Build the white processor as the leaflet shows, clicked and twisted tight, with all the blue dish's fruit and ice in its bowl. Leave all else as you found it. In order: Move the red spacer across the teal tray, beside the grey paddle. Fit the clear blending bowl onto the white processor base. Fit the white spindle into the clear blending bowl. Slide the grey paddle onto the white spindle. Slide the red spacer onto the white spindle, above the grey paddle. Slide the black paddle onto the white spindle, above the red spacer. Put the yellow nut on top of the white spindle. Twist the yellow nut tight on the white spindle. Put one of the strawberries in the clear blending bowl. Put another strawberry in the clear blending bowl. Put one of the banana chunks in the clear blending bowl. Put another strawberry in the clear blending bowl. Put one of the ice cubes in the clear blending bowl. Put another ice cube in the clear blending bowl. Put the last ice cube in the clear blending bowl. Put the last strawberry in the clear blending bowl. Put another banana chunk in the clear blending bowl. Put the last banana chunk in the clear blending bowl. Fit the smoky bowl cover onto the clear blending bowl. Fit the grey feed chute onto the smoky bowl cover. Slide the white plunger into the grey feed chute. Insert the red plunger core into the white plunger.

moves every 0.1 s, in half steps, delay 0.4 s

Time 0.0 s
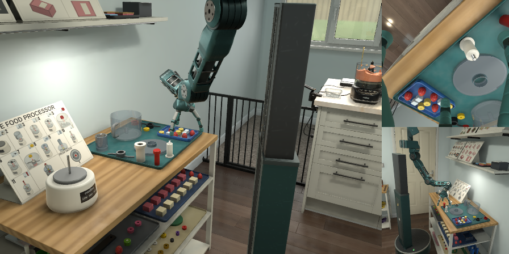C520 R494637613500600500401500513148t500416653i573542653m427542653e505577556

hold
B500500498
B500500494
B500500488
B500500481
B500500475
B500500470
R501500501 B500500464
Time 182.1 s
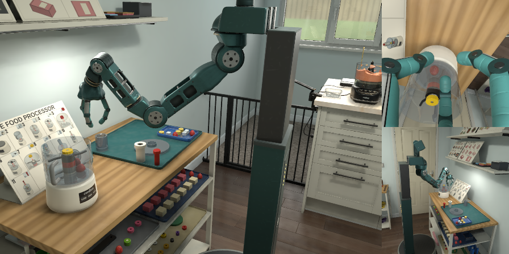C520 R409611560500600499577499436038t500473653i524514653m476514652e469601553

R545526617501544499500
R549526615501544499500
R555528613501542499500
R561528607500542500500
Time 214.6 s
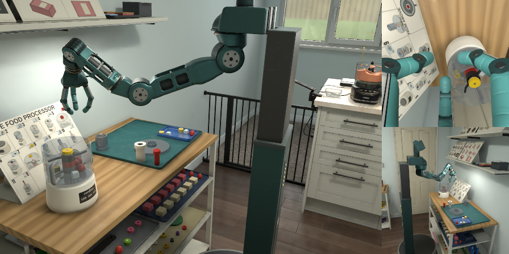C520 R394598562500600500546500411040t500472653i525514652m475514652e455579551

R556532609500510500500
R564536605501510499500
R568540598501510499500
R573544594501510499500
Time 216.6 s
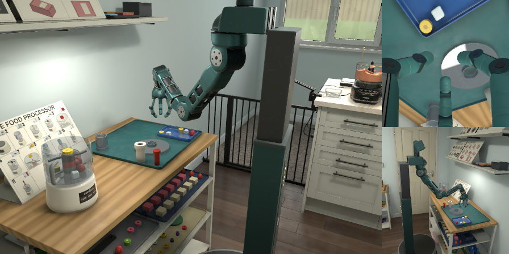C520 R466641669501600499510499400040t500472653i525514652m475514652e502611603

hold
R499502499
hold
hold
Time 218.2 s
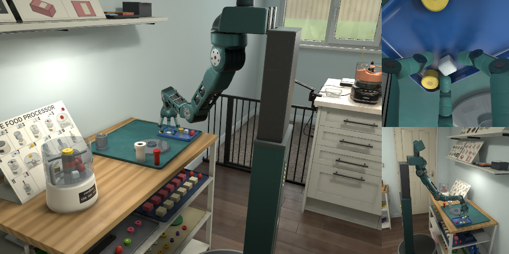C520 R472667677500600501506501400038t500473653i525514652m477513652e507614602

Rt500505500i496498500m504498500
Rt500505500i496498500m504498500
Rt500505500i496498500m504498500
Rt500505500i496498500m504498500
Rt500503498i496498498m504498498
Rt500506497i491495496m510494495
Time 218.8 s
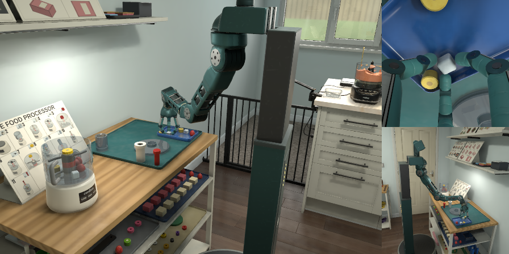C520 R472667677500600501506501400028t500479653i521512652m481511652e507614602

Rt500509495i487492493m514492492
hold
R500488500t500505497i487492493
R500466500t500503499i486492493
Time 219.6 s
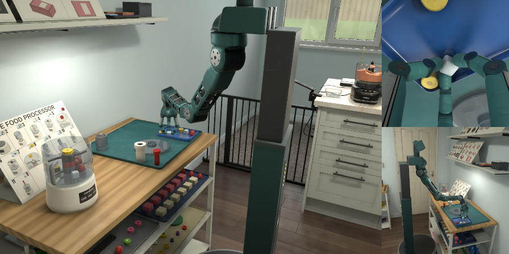C520 R472665677500600501506501400018t500488650i518510652m484509651e507614603

R428434416499476499500i486493493m513494494
R429436414499476499500i486493493m513494494
R429436414499476501500i486493493m513495494
R429434414499476501500i486493493m513495494
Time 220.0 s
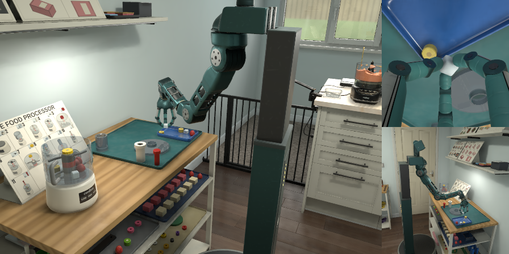C520 R465650668500600501514501401018t500488650i518510652m484509651e503614599

R427434415499476499500i485493493m513495494
R427436415499476499500t500502499i485493493m513495494
R429436414497476500500i485493493m513495494
R431436414497476500500i485494493m513495494
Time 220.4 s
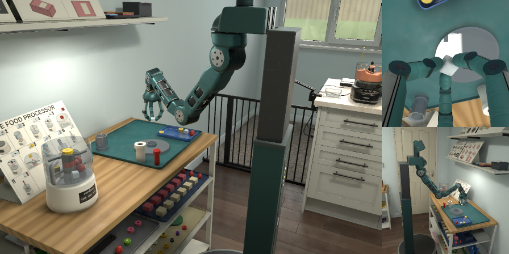C520 R449636650500600501532501405018t500488650i518510652m484509651e494613593

R433438409499476499500i485494493m513495494
R436442404500476500500i485494493m514496494
R440448400499474501500i485494493m514496494
R445452396497472500500i485494493m514496494
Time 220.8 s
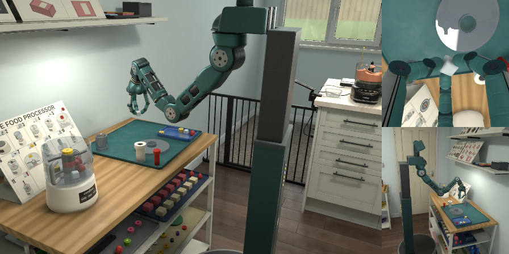C520 R433622631500600501548501412018t500487650i518510652m484509651e482607589

R451458393499472499500i485494493m514496494
R454462388500474500500i485494493m514496494
R460468382499474501500i485494493m514496494
R465472380499472501500i485494493m514496494
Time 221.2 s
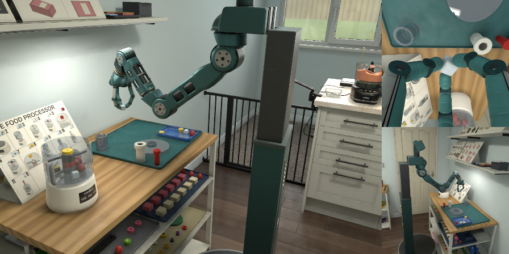C520 R419609610500600501564501423018t500487650i518510652m484509651e471600580

R473478379500470500500i485494493m514497494
R477484377499472499500i485494492m514497494
R483492375497472500500i484494492m514497494
R487498373499472501500t500502499i485495493m514497494
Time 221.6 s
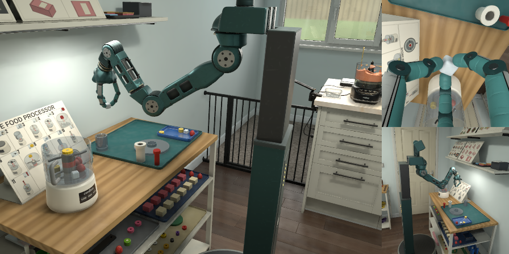C520 R409602586500600501579500438018t500487650i518510652m484509651e464594566

R493502374500472500500i485495493m514497494
R500506373500472500500i485495493m514497494
R504514374499474501500i485495493m514497494
R507524377497474500500t500501499i485495493m514497494
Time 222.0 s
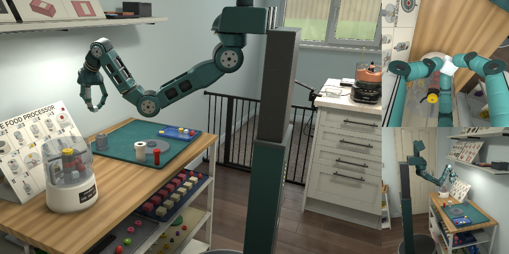C520 R404599559500600501590500457018t500487650i518510652m484509651e462592551

R507544390497476500500i485495493m514497494
R508570411499482501500i485495493m514497494
R505580444500488500500i485495493m514497494
R503570473i485495493m514497494
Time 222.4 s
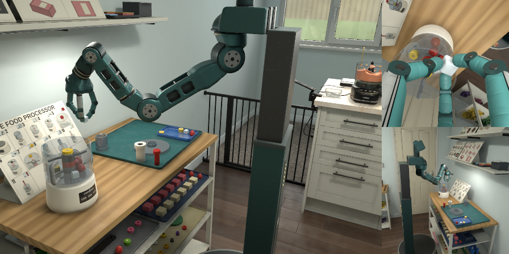C520 R403601531500600501597500476018t500487650i518510652m484509651e465591537

R500544494t500501500i485495493m514497494
R500518500i485495493m514498494
R501504501499500501500i485495493m514498494
Ri485495493m514498494
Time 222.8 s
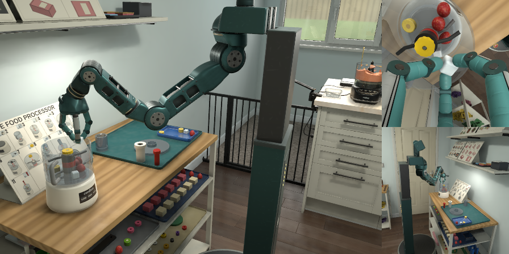C520 R404616514501600501599499488018t500487650i518510652m484509651e471597532

Ri485495493m515498494
Rt500501500i492498497m508499497
R499498501t500500499i499500500m501500500
R499494501t500499500i501500500m499500500
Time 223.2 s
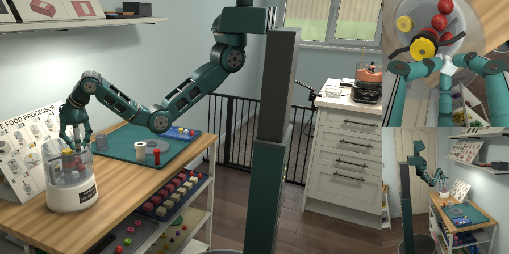C520 R404620514500600501599500488019t500487650i518510652m484509651e472599532

R500494500t500498500i501501500m499501500
R500482500t500497500i501501499m499501499
R501460501t500496500i502501499m498501499
R502436520500506500500t500490501i506504500m493504500
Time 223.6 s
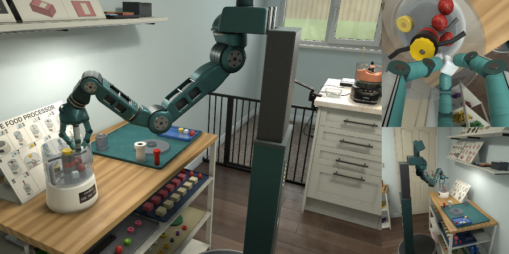C520 R404619514500600501599500488021t500486650i519511652m482510652e472599532

R502422550501514501500t500490502i505503501m495503501
R504434584500522503500t500492502i502501501
R507468611500528503500t500496501
R509500625499532501500
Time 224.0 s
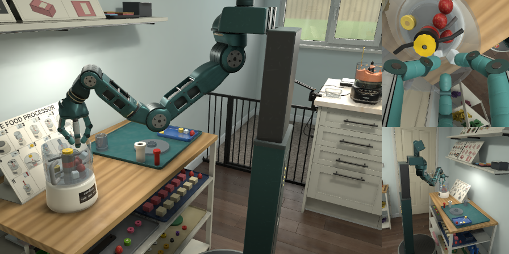C520 R404611515500600500599500487029t500480650i522513652m479512651e469595532

R512514628499534501500t500499500m499500500
R516516627500534503500
R523518626501534501500
R529520623501536501500
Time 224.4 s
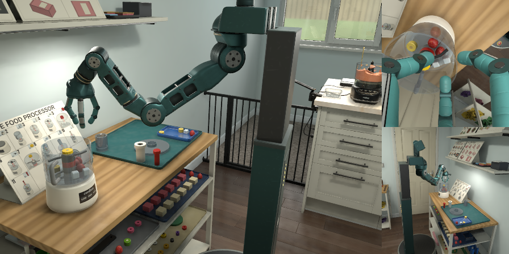C520 R406603537498600500594502467039t500473652i524514653m476514652e466595542

R533522622501536501500
R537524620501536501500
R543526618500536500500
R549526615500538500500
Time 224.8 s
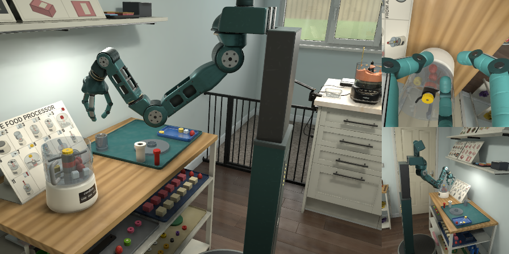C520 R411607564496600500582504444039t500472652i524514653m476514652e469602556

R555528613500538500500
R558530610500536500500
R562530606500536500500
R568532603500538500500
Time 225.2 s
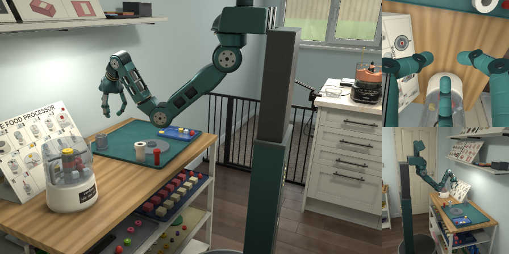C520 R421612590495600501564504423039t500472652i524514653m476514652e475607569

R571532601499538499500
R574534598500538497500
R578536597500538497500
R578534594500538497500
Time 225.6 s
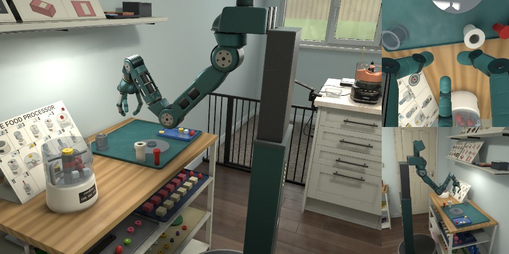C520 R435619614495600501540503408039t500472652i524514653m476514652e484612579

R580534592499538499500
R580536592499536499500
R578536594500536497500
R578536594500538497500
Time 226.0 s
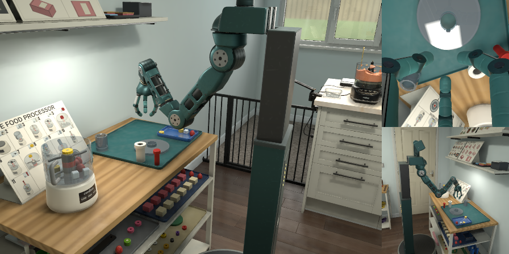C520 R452627634497600501512502401039t500472652i524514653m476514652e494615588

R578534594501538499500
R578534594501536499500
R580534595500536497500
R577536592500534497500
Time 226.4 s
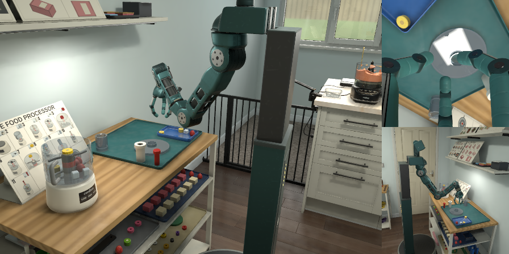C520 R470635654498600500484500401039t500472652i524514653m476514652e502616596

R571542586501532499500
R554546565500524500500
R528550537500512500500
R507538513503504500500
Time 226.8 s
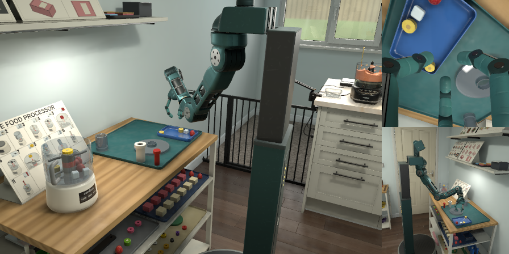C520 R488642675500600499458499409039t500472652i524514653m476514652e509612606

R499518501
hold
R499500499
hold
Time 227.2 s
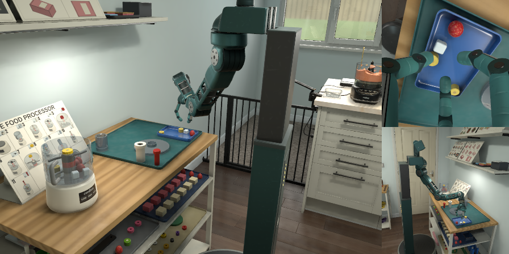C520 R496652684499600499447499415039t500472652i524514653m476514652e512610610

R499510501
R494526503501500499500
R494538503
R496542501
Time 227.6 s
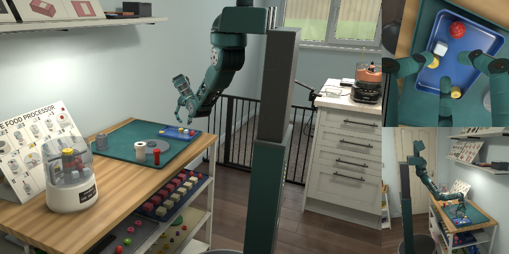C520 R496653684499600500447500415039t500472652i524514653m476514652e512610610

R500538500
R500532500
R500522497
R496510493
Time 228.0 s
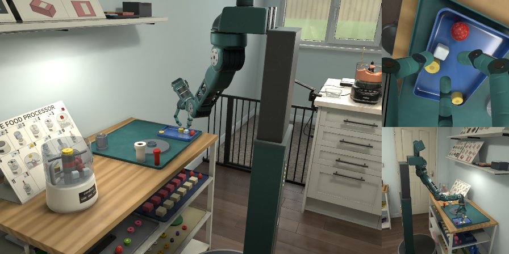C520 R495660684500600500447500415039t500472652i524514653m476514652e512611609

R493502490
R493498490
R495500488
R493500487
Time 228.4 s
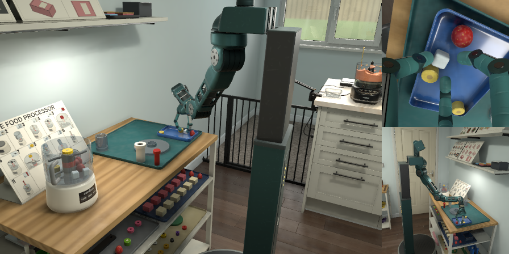C520 R495665684500600500447500415039t500472652i524514653m476514652e512612608

R496500493
R500500503
R503504506
R501510501
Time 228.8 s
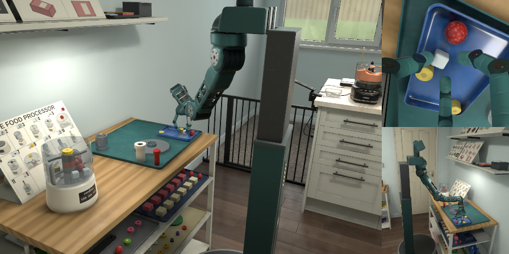C520 R493665681500600500447500415039t500472652i524514653m476514652e512613606

R500512497
R499512499
R499510499
hold
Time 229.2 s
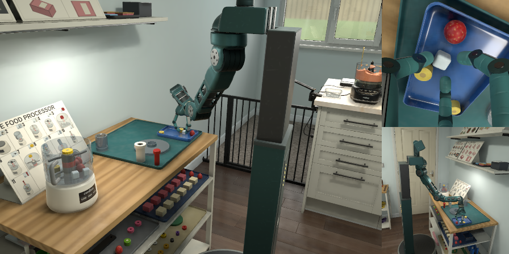C520 R493666682500600500447500415039t500472652i524514653m476514652e512613606

hold
hold
Rt500504500i496497500m504498500
hold
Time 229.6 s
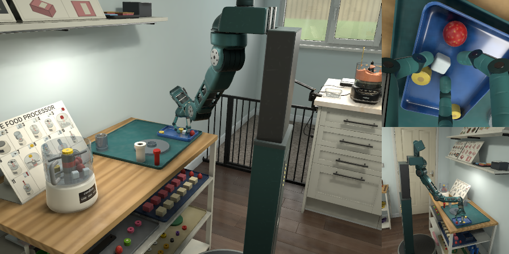C520 R493668681500600500447500415039t500472652i524514653m476514652e512613606

Rt500504500i495497500m504498500
Rt500504500i495497500m504498500
Rt500504500i495497500m504498500
Rt500504500i495497500m504498500
Rt500501500i497498499m502499499
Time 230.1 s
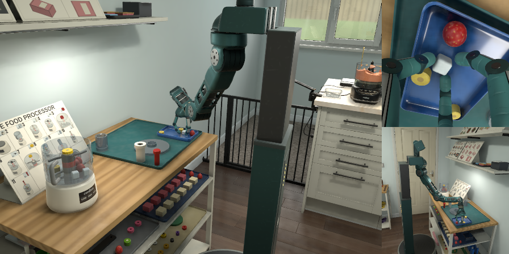C520 R493668681500600500447500415031t500476652i520512653m479512652e512613606

Rt500505498i492496496m508496496
Rt500509496i488493493m513493493
Rt500510495i487492492m515492492
R500488500t500508496
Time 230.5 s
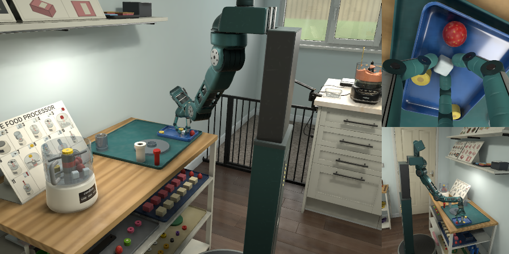C520 R493668681500600500447500415025t500479653i517510653m481511653e512613606

R499466499m514492493
R486446491500496500500i488494494
R464434473500492500500i488494494
R441432454499488499500
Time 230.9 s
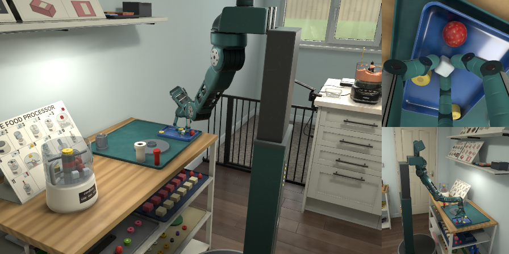C520 R493667681500600500447500415022t500482651i515509652m481511652e512613606

R423438440499484499500
R414442433500482500500i488495494
R412444431500482500500i488495494
R411444433497482500500i488495494
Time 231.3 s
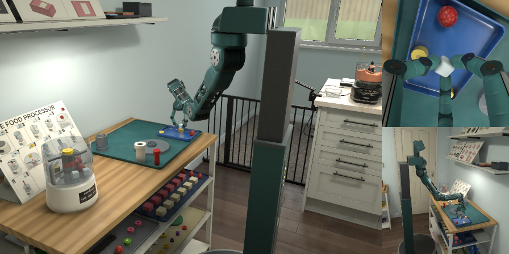C520 R486654676500600501452501412022t500482651i515509652m481511652e508613604

R411444433497480500500i488495494
R411444433497480500500i488495494
R412442431500482500500t500506497i488496494
R411442430500482500500i488496494m515492492
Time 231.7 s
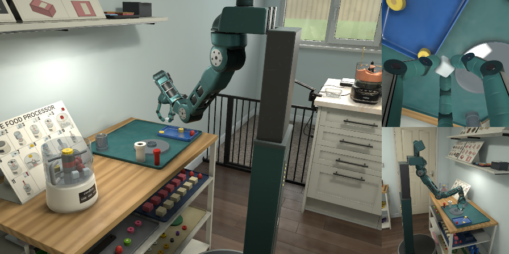C520 R467641662500600501464501407022t500482651i515509652m481511652e499612599

R411444430499480501500i487496494
R412444431497480500500i487496494
R414446430499480499500i487496495
R417448424500480500500i487497495
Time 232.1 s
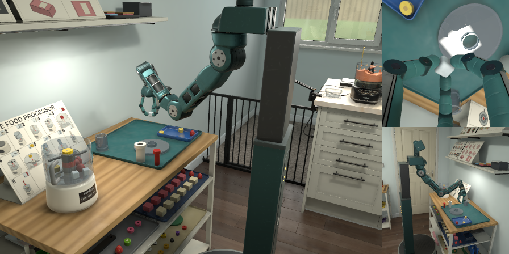C520 R447629647501600501478501402022t500482651i515509651m481511652e487607595

R420450419499480501500i487497495
R423454413499480501500i487497494
R427458409499480501500i487497494m515492493
R433462404500478500500t499506498i487497494
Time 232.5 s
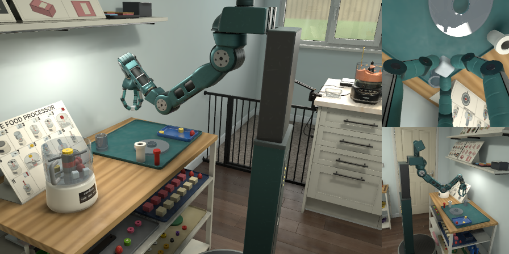C520 R428617632501600501493501400022t500482651i515509652m481511652e474598589

R438466397500476500500i487497494
R444472391499476501500i487497494m515492492
R451478388499478501500i487497494m515492492
R459484385500478500500i487498494m516492492
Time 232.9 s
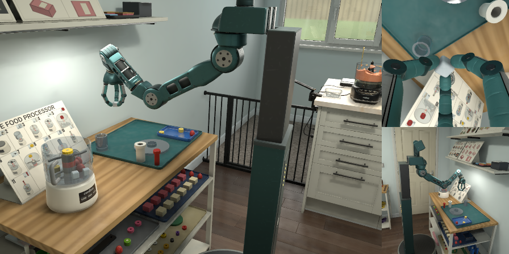C520 R412608612501600501509500400022t500482651i515509652m481511652e463590579

R467490381500478500500i487498494
R474496377499478501500i487498494
R481502376499476501500i487498494
R488506378499478501500t499505498i487498495
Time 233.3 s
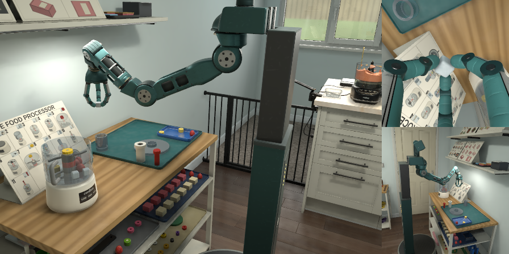C520 R400603588501600501526500404022t500482651i515509652m481511652e458584565

R495512377499478501500t499505498i487498495
R502516376500478500500t499505498i487498495
R508520379500480500500i487498494
R510530384499482501500i487498494m516492492
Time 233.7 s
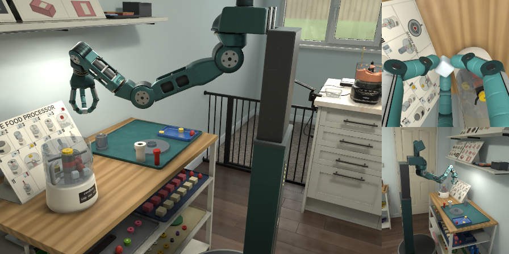C520 R395603561501600501542500409022t500482651i515509651m481511652e457582550

R514544394497484500500t499505498i487499495m516492492
R513550423499488499500t499505498i487499495m516492492
R507552461500492500500t499505498i487499495m516492492
R502540487t499505498i487499495m516492492
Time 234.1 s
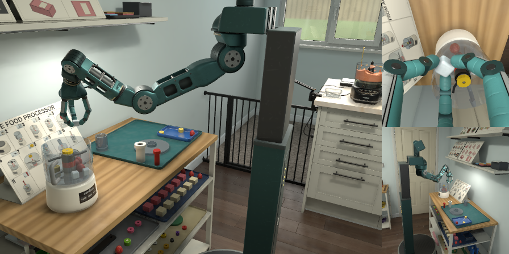C520 R396608535500600501556501417022t500482651i515509651m481511652e460584536

Rt499505498i487499495m516492492
R500502500t499505498i487499495m516492492
Rt499505498i487499495m516492492
Rt499505498i487499495m516492492
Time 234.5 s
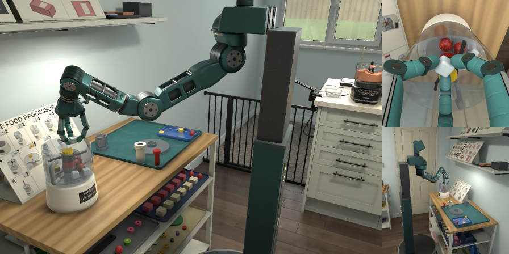C520 R397618524501600501561500421022t500482651i515509652m481511652e464588531

Rt500502499i493500498m508496497
R499498501t500500499i499500500m501500500
R499496501t500499500i501500500m499500500
R500494500t500498500i501501499m499501499
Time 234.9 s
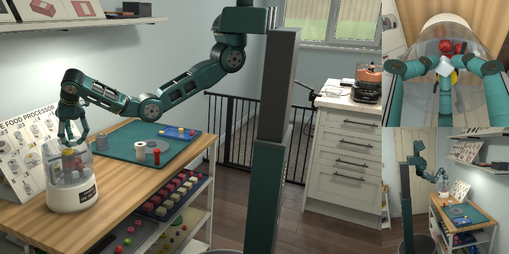C520 R397619524500600500561500421022t500482651i515509652m481511652e464588531

R501482501t500498500i502501499m499501499
R500460506t500497500i502501500m498501500
R497452532500504500500t500494500i506504500m496503500
R494460576501510501500t500494501i506504501m497502501
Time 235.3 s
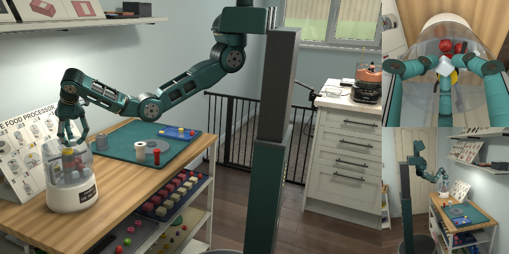C520 R397618524500600500561500421026t500480651i517510652m479512652e464587531

R493472610501516504500
R496486626501518504500t500498501
R502496629500518503500
R507502626501520501500
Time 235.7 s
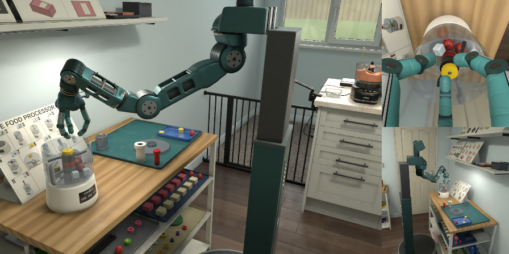C520 R397609531499600501558501419036t500474652i522513652m476514652e462585534

R513502627503522503500
R520506625503522503500
R527508624503524503500
R536512622501526501500
